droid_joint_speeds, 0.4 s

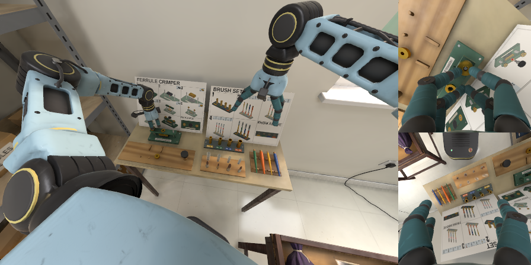R joints 109 1 -92 64 108 -97 -26, 486 43 370, 0 0 -100, 0 100 0, 112, tips 19 -66 131, 19 66 131, -19 66 131, -19 -66 131. L joints -58 114 16 82 113 -50 -128, 425 511 89, -1 1 -100, 61 79 0, 10, tips 20 15 128, 19 -12 128, -19 -3 129, -19 6 129. Torso joints 767. Base. Camera 116 36 661, 54 32 -78, 51 -86 0

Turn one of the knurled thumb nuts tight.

[0.00, 0.00, 0.00, 0.00, 0.00, 0.00, 0.00, 0.00, 0.000, 0.000, 0.000, 0.000, 0.000, 0.000, 0.000, 0.000, 0.000, 0.000, 0.000, 0.000, -0.01, 0.02, -0.01, -0.02, 0.04, -0.01, -0.05, 1.00, 0.000, 0.000, 0.000, 0.000, 0.000, 0.000, 0.000, 0.000, 0.000, 0.000, 0.000, 0.000, 0.000, 0.000, 0.000, 0.000]
